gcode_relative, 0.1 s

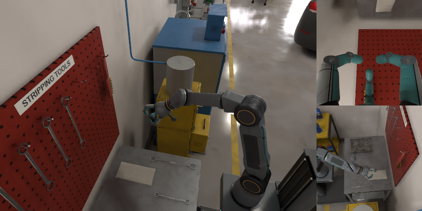R 644 -170 414, 74 2 -68, 32 87 38, 34, tips 0 -25 132, 22 13 132, -21 13 133. Camera 395 628 1233, 17 -73 -66, -97 -23 0

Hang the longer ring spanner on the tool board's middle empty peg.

G91 G1 X-10.8 Y-1.0 Z-21.2 A1.0 B3.1 C-1.5 S34.2
